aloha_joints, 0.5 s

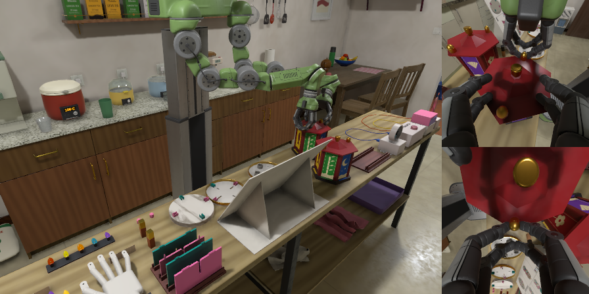R joints -41 30 47 22 42 -134 93, 504 125 171, -1 -18 -98, 100 -7 0, 10, tips 18 -14 146, 18 12 146, -18 4 143, -18 -6 143. L joints 31 8 65 14 107 -143 37, 520 251 180, 5 -82 -57, -100 -6 0, 80, tips 19 48 147, 18 -48 146, -18 -49 146, -18 46 147. Torso joints 821. Base. Camera 929 -1106 709, -53 71 -46, 80 60 0
[0.545, 0.147, 1.133, 0.239, 1.871, -2.500, 0.650, 0.63, 0.019, 0.048, 0.147, 0.018, -0.048, 0.146, -0.018, -0.049, 0.146, -0.018, 0.046, 0.147, -0.713, 0.518, 0.827, 0.377, 0.732, -2.342, 1.625, 0.08, 0.018, -0.014, 0.146, 0.018, 0.012, 0.146, -0.018, 0.004, 0.143, -0.018, -0.006, 0.143, 0.821, 0.000, 0.000, 0.000]

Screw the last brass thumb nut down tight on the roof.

[0.544, 0.139, 1.087, 0.304, 1.884, -2.510, 0.667, 0.63, 0.019, 0.048, 0.147, 0.018, -0.048, 0.146, -0.018, -0.047, 0.147, -0.018, 0.047, 0.147, -0.666, 0.581, 0.837, 0.244, 0.887, -2.314, 2.652, 0.00, 0.019, 0.006, 0.137, 0.016, -0.014, 0.132, -0.018, -0.014, 0.133, -0.018, 0.012, 0.133, 0.823, 0.000, 0.000, 0.000]
